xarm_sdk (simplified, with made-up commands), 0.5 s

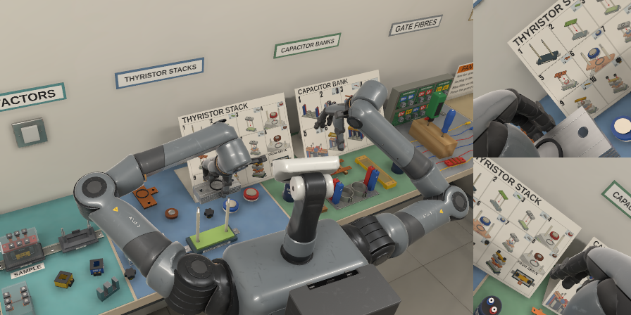R 461 -352 320, 0 0 -100, 100 0 0, 96, tips 17 -13 122, 29 106 123, 6 107 125, -18 107 121. L 466 5 210, 1 -2 -100, -99 -10 0, 50, tips 16 -14 124, 27 -80 125, 6 -80 124, -14 -42 56. Base. Camera -465 414 1126, 70 -35 -62, -39 -92 7
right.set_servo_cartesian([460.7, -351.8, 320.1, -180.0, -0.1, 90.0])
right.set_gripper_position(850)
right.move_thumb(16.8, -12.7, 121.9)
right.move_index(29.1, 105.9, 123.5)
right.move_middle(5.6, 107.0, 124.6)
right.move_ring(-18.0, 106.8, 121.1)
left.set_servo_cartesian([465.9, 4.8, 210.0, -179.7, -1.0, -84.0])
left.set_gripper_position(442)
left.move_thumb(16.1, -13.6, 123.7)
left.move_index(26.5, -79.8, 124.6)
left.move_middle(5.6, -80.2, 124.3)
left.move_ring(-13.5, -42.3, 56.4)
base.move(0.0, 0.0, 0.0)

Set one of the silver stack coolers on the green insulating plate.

right.set_servo_cartesian([460.1, -352.4, 320.2, -180.0, 0.0, 90.0])
left.set_servo_cartesian([461.9, 45.1, 204.5, -179.8, -0.3, -83.8])
left.set_gripper_position(313)
left.move_thumb(19.6, -44.9, 116.6)
left.move_index(25.6, -63.6, 121.8)
left.move_middle(5.6, -64.8, 120.3)
left.move_ring(-13.4, -42.4, 56.3)
